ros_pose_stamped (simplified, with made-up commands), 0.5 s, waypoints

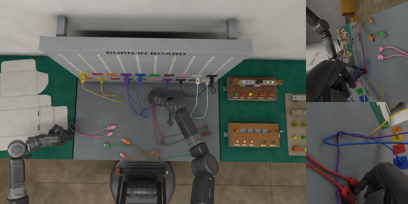R 591 -84 15, 37 -3 -93, 9 100 0, 12, tips 15 27 124, 15 66 125, 6 44 75, -10 40 66, -22 39 60. L 410 355 163, 73 -34 -59, 42 91 0, 16, tips 17 -25 106, 17 -69 108, 6 -43 74, -10 -40 66, -21 -39 60. Base. Camera 402 -62 1275, 13 -1 -99, 1 -100 1
right_pose: {position: {x: 0.5914, y: -0.0835, z: 0.0148}, orientation: {x: 0.046, y: 0.981, z: -0.009, w: 0.190}}
right_gripper: {position: 0.0124}
right_thumb: {thumb_x: 0.0146, thumb_y: 0.0275, thumb_z: 0.1243}
right_index: {index_x: 0.0152, index_y: 0.0659, index_z: 0.1249}
right_middle: {middle_x: 0.0059, middle_y: 0.0438, middle_z: 0.0747}
right_ring: {ring_x: -0.0098, ring_y: 0.0403, ring_z: 0.0658}
right_little: {little_x: -0.0215, little_y: 0.0387, little_z: 0.0595}
left_pose: {position: {x: 0.4100, y: 0.3555, z: 0.1629}, orientation: {x: 0.192, y: 0.870, z: -0.099, w: 0.444}}
left_gripper: {position: 0.0163}
left_thumb: {thumb_x: 0.0170, thumb_y: -0.0248, thumb_z: 0.1061}
left_index: {index_x: 0.0170, index_y: -0.0692, index_z: 0.1076}
left_middle: {middle_x: 0.0058, middle_y: -0.0431, middle_z: 0.0745}
left_ring: {ring_x: -0.0098, ring_y: -0.0399, ring_z: 0.0662}
left_little: {little_x: -0.0213, little_y: -0.0389, little_z: 0.0596}
base: {forward: 0.0000, left: 0.0000, turn_left: 0.000}

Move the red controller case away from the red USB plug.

right_pose: {position: {x: 0.5914, y: -0.0837, z: 0.0133}, orientation: {x: 0.046, y: 0.981, z: -0.009, w: 0.189}}
right_gripper: {position: 0.0040}
right_thumb: {thumb_x: 0.0147, thumb_y: 0.0327, thumb_z: 0.1244}
right_index: {index_x: 0.0153, index_y: 0.0606, index_z: 0.1254}
right_middle: {middle_x: 0.0063, middle_y: 0.0438, middle_z: 0.0744}
right_ring: {ring_x: -0.0101, ring_y: 0.0400, ring_z: 0.0662}
right_little: {little_x: -0.0213, little_y: 0.0386, little_z: 0.0595}
left_pose: {position: {x: 0.4102, y: 0.3555, z: 0.1628}, orientation: {x: 0.192, y: 0.870, z: -0.099, w: 0.444}}
left_thumb: {thumb_x: 0.0171, thumb_y: -0.0246, thumb_z: 0.1059}
left_index: {index_x: 0.0167, index_y: -0.0688, index_z: 0.1074}
left_middle: {middle_x: 0.0058, middle_y: -0.0431, middle_z: 0.0746}
left_ring: {ring_x: -0.0099, ring_y: -0.0399, ring_z: 0.0663}
left_little: {little_x: -0.0210, little_y: -0.0389, little_z: 0.0601}
base: {forward: 0.0001, left: 0.0000, turn_left: 0.000}
